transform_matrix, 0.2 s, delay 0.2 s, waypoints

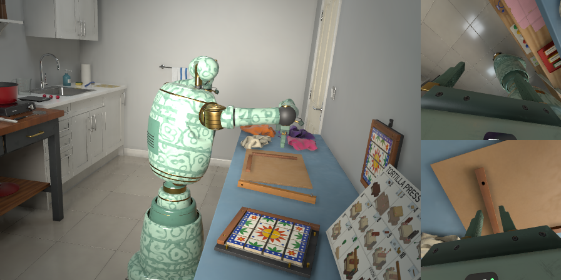R 550 -176 86, -1 -1 -100, -59 -81 1, 36. L 320 340 166, 0 0 -100, 0 -100 0, 110. Base. Camera -612 -1573 569, 44 86 -26, 90 -44 7
right matrix: 0.809 -0.587 -0.007 0.550 -0.587 -0.809 -0.007 -0.176 -0.002 0.010 -1.000 0.086; gripper: 0.036
left matrix: 1.000 0.001 0.002 0.320 0.001 -1.000 0.002 0.340 0.002 -0.002 -1.000 0.166; gripper: 0.110
base: 0.000 0.000 0.000

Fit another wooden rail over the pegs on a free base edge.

right matrix: 0.808 -0.589 -0.002 0.554 -0.589 -0.808 -0.005 -0.171 0.001 0.006 -1.000 0.086
left matrix: 1.000 0.001 -0.001 0.320 0.001 -1.000 0.000 0.340 -0.001 0.000 -1.000 0.166
